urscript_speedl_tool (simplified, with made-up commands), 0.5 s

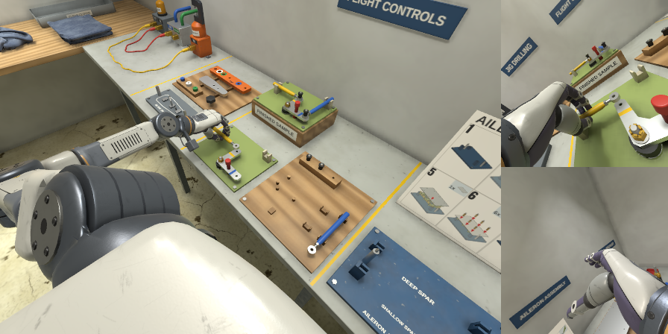R 603 76 -120, 58 26 77, 80 -36 -48, 96, tips 15 -12 123, 21 106 124, 4 106 125, -13 107 122, -28 104 102. L -95 552 607, 34 89 29, -67 45 -59, 9, tips 15 -33 124, 24 -57 125, 6 -57 125, -10 -43 56, -22 -42 51. Base. Head 49 50. Camera 605, 0 77 64, 100 0 0

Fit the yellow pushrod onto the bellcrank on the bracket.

right: speedl(in_tool([0.000, 0.000, 0.000, 0.00, 0.00, 0.00]), a=5)
right: rq_move(0)
right: set_thumb([0.000, 0.000, 0.000])
right: set_index([0.000, 0.000, 0.000])
right: set_middle([0.000, 0.000, 0.000])
right: set_ring([0.000, 0.000, 0.000])
right: set_little([0.000, 0.000, 0.000])
left: speedl(in_tool([0.000, 0.007, 0.020, -0.02, 0.00, 0.00]), a=5)
left: rq_move(255)
left: set_thumb([0.000, 0.000, 0.000])
left: set_index([0.000, 0.000, 0.000])
left: set_middle([0.000, 0.000, 0.000])
left: set_ring([0.000, 0.000, 0.000])
left: set_little([0.000, 0.000, 0.000])
set_base([0.000, 0.000, 0.000])
set_head([0.00, 0.00])
